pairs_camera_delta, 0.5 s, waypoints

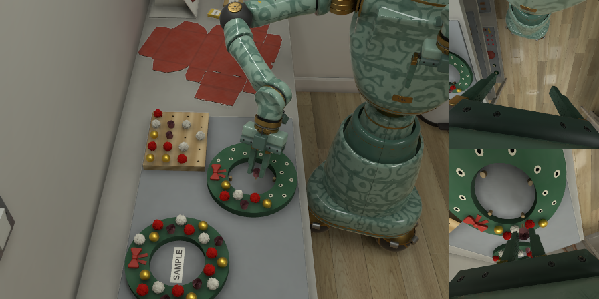R 85 56 1299, -17 90 41, 91 30 -28, 22. L 520 -156 1217, 0 67 74, 96 21 -19, 110. Base. Camera 1105, 0 -67 -74

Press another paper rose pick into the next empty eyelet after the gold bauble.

R: position x=+42 y=+36 z=+2 rotation rx=-0.1 ry=-0.1 rz=-0.1 grip=-6 | L: position x=+0 y=+0 z=+0 | base forward=+0 left=+0 turn_left=+0.0
